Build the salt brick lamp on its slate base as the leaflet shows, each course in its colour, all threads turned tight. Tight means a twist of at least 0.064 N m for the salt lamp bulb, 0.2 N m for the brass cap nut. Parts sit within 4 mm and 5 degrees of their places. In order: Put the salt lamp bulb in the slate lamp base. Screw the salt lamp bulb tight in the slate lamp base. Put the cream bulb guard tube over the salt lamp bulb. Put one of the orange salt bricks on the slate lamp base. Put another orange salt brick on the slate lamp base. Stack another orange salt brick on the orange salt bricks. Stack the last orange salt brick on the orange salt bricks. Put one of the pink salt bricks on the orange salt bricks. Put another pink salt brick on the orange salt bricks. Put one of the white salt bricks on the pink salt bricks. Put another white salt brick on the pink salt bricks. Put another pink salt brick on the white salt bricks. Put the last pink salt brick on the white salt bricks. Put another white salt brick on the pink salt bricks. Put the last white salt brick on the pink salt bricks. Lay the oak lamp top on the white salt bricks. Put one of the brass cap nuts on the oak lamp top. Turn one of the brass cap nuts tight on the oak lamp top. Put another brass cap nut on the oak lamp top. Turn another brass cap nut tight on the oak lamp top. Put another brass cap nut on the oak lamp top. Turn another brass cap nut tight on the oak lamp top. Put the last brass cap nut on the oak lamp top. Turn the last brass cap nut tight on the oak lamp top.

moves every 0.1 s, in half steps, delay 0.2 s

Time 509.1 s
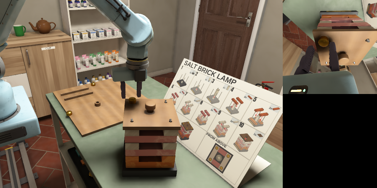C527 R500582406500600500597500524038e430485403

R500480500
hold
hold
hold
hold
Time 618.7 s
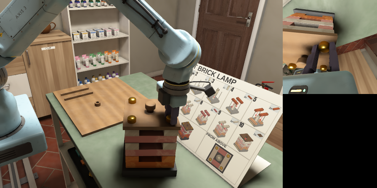C527 R524589376500600500525500403025e458496400

hold
hold
R501498494500488500510
R503498492500472500508
R509498493500436500500
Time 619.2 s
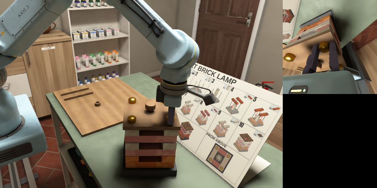C527 R523589376500600500485500401025e458497404

R512502502500402500500
R513502506500388500500
R513500508500386500500
R512500512500388500500
R508500515500386500500e497496462
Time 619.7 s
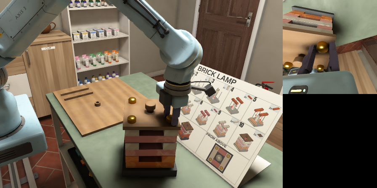C527 R526589375500600500559500420033e458496395

R504498514500386500500
R502498514500388500500
R499500518500386500500
R494502517500386500500
R492500511502388500500
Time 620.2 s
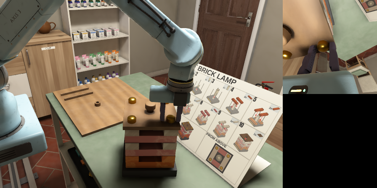C527 R528589379500600500600500504033e458495388

R489500510500388500500
R487500508500388500500e489498465
R485500508500386500500e488498461
R484500502500388500500
R484500500500386500500
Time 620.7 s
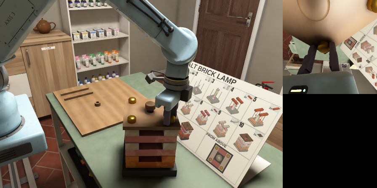C527 R525589382500600500543500590033e455494380

R485500496500388500500
R487500492500388500500
R488500490500388500500
R490502489500392500500e492508459
R494502489500396500500e494512456
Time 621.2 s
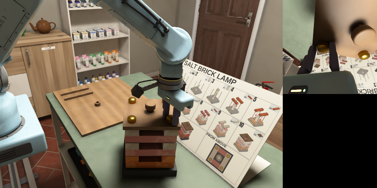C527 R521589382500600500441500580033e452494370

R496500486500396502500
R500500486500398502500
R502500486502398500500
R504500487502398500500
R507500489500402500500
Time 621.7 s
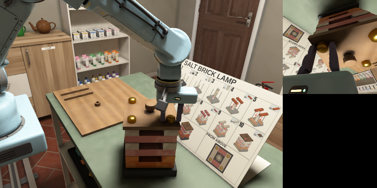C527 R520589378500600500400500492033e451497360

R509502491500414500500e503524465
R505500493500452500500e502518473
hold
hold
hold
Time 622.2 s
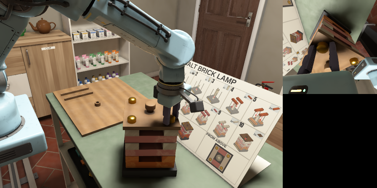C527 R521589375500600500435500424033e451501352

R501500504500514500467
R501500510500532500500
R499500510500560500500
R495500507500584500500
R495500509500596500500
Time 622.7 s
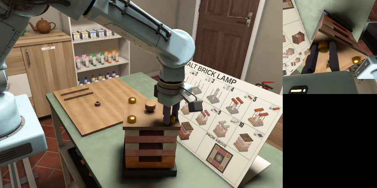C527 R521589376500600500427500432025e451501353

R497500508500600500500e499486524
R499500510500604500500e502488526
R501500510500606500500e503488532
R503500510498608500500e503488534
R505500507498608500500
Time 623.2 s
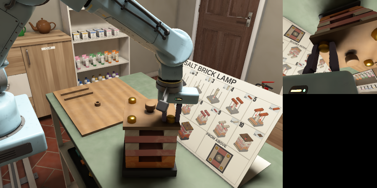C527 R521589379500600501401500515025e451497360

R507500507500608500500
R507500505500608500500
R508500503500612500500
R510500501500614500500
R510500499498612502500
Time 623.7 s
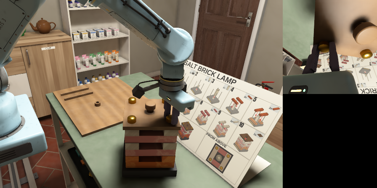C527 R523589382500600501461500592025e453495370

R509500495500614502500e508502529
R509500493500612500500e508502525
R507500491500612500500e508502529
R505500489500614500500e506502531
R504500487500614502500e506502529
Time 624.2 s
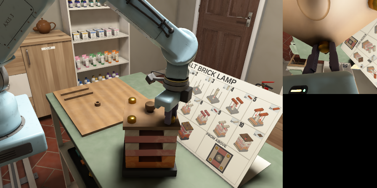C527 R526589381500600500563499578025e455495379

R502500488500614502500e506502529
R498500488500614502500e504500530
R496500488500612502500e502500530
R494500489500612502500e503502532
R492500489500612502500e503502534
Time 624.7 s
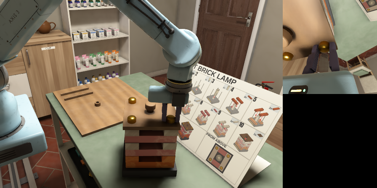C527 R527589378500600501595500469025e457495389

R491500491500612502500e501502534
R489500493500614502500e501502536
R489500495500612502500e501504538
R490498497500594500500e501502532
R496498499498548500500
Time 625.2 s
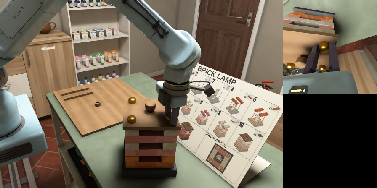C527 R525590376500600500528500404025e458495397

R500498498498514500500
hold
hold
R501498494500488500510
R503498492500470500509
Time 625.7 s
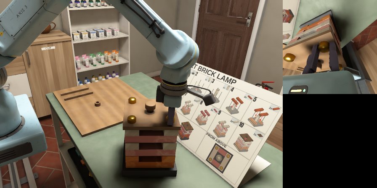C527 R523590376500600500485500401025e458496402

R508500497500436500500
R513502504500404498500
R515500506500388498500
R513498508500388500500
R512500512500388500500e501500462
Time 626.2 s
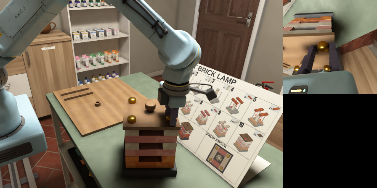C527 R525590375500600500531500405034e458496397

R508502513500388500500e499500462
R504500514500388500500e497500468
R502500516500386500500e496500472
R498500516500386500500e494498473
R494500515500388500500e494498471
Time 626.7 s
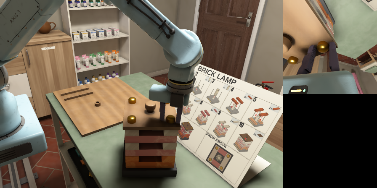C527 R527589378500600500598500482034e458495387

R492500513500386500500
R490500512500386500500
R487500508500388500500
R485500506500388500500
R484500502500388500500
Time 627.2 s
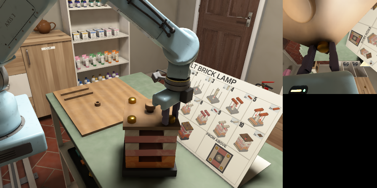C527 R526589382500600500561500579034e456495379

R484502500500388500500e490500461
R485500496500390500500e490502459
R487500492500392500500e491504463
R489500492500392500500e491506463
R490502489500392500500
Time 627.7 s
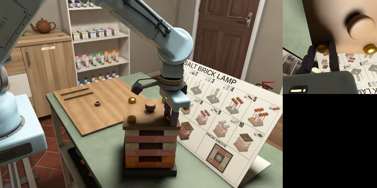C527 R522589382500600500460500592034e453495370

R494500487500394500500
R496500486500396500500
R498500486502398502500
R502500486502398502500
R506500487500398500500e500522460
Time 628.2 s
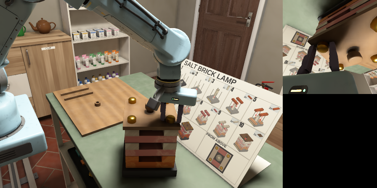C527 R520589379500600500401500514034e451496361

R507502489500400500500e502526459
R507502489500410500500e502522469
R505500495500448500500
R502498500500484500500
R500500500
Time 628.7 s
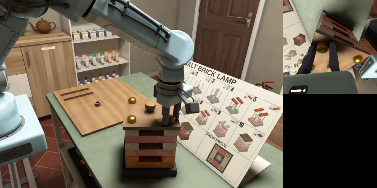C527 R521590375500600500430500428034e451502351

hold
R500500500500504500466
R501500504500516500500
R501500508500534500500
R499500508500564500500e501480534
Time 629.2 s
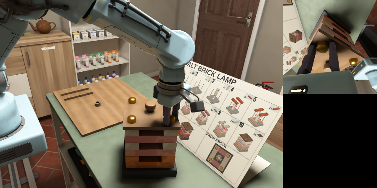C527 R521589375500600500435500424033e451502351

R495500507500590500500e500474540
R495500509500602500500
R497500508500604500500
R499500508498604500500
R501500508498608500500
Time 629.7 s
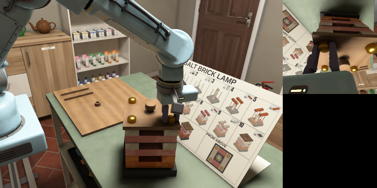C527 R521589378500600501402500479024e451498358

R503500508498608500500
R503500508498608500500
R505500505500608500500e504494532
R507500503500610500500
R508500501500614502500
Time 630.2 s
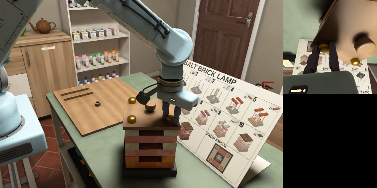C527 R522589381500600500431500572024e453495369

R508500501498614502500
R510500497498612502500e508500531
R509500495500612500500e508502527
R507500493500614500500e508502531
R507500491500612502500e508502531
